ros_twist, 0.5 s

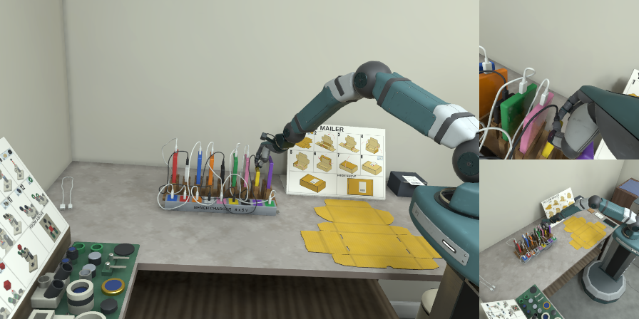R 431 -649 139, 39 -3 -92, 2 -100 4, 0, tips 19 35 107, 19 55 109, 7 45 63. Base. Camera 659 735 707, -11 -92 -37, -99 8 10

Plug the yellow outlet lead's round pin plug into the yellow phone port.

twist: {linear: {x: -0.009, y: 0.000, z: -0.005}, angular: {x: 0.00, y: 0.00, z: 0.00}}
gripper: {position: 0.001}
thumb: {thumb_x: 0.002, thumb_y: 0.018, thumb_z: -0.014}
index: {index_x: 0.004, index_y: -0.017, index_z: -0.017}
middle: {middle_x: 0.000, middle_y: 0.000, middle_z: 0.000}
cmd_vel: {linear: {x: 0.000, y: 0.000}, angular: {z: 0.000}}
